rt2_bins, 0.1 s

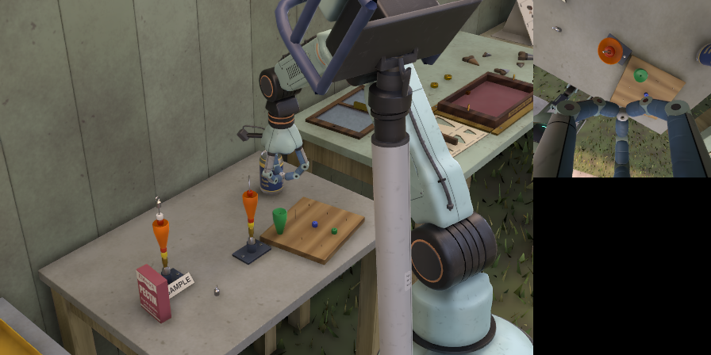R 501 -75 214, 0 -1 -100, 18 -98 1, 12, tips 0 -13 132, 13 7 132, -12 7 132. Base. Camera -591 917 1119, 65 -56 -52, -66 -75 -2

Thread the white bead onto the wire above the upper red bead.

0 137 140 135 127 128 125 255 128 128 128 128 128 128 128 128 128 128 128 128
